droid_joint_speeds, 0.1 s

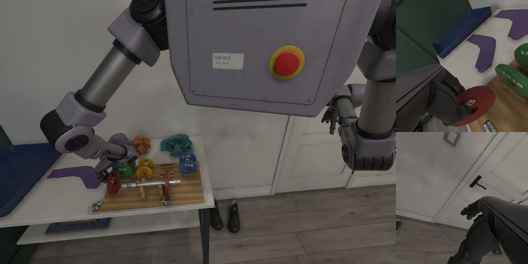R joints 9 16 99 15 -71 3, 530 -363 1147, 0 0 -100, 100 0 0, 96, tips 15 -12 123, 26 105 124, 5 106 125, -16 106 122, -40 102 103. L joints -41 35 86 -1 -61 126, 96 596 959, 1 -5 -100, 28 -96 5, 11, tips 16 -34 124, 22 -60 126, 5 -60 125, -12 -58 122, -30 -56 110. Torso joints 773. Base. Camera -405 -18 1590, 82 28 -51, 31 -95 -2

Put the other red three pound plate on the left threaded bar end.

[0.00, 0.00, 0.00, 0.00, 0.00, 0.00, 0.00, 0.000, 0.000, 0.000, 0.000, 0.000, 0.000, 0.000, 0.000, 0.000, 0.000, 0.000, 0.000, 0.000, 0.000, 0.000, 0.32, -0.24, -0.37, -0.11, 0.03, -0.03, 1.00, 0.000, 0.000, 0.000, 0.000, 0.000, 0.000, 0.000, 0.000, 0.000, 0.000, 0.000, 0.000, 0.000, 0.000, 0.000, 0.000, 0.000, 0.000, 0.00]
